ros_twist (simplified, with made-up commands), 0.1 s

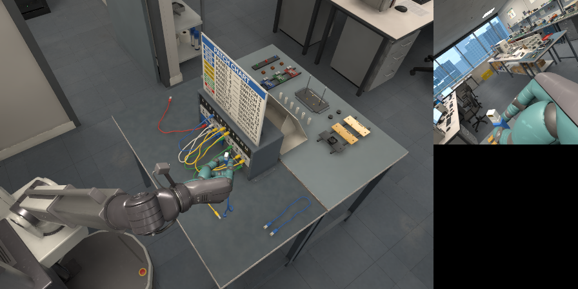R 437 -589 762, 88 40 -27, 41 -91 -1, 0, tips 15 41 122, 16 62 122, 7 33 70, -8 29 64, -17 31 56. Base. Camera 112 -854 1400, 44 40 -80, 67 -74 0

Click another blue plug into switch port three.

twist: {linear: {x: 0.000, y: 0.000, z: 0.000}, angular: {x: 0.00, y: 0.00, z: 0.00}}
gripper: {position: 0.000}
thumb: {thumb_x: 0.000, thumb_y: 0.000, thumb_z: 0.000}
index: {index_x: 0.000, index_y: 0.000, index_z: 0.000}
middle: {middle_x: 0.000, middle_y: 0.000, middle_z: 0.000}
ring: {ring_x: 0.000, ring_y: 0.000, ring_z: 0.000}
little: {little_x: 0.000, little_y: 0.000, little_z: 0.000}
cmd_vel: {linear: {x: 0.000, y: 0.000}, angular: {z: 0.00}}
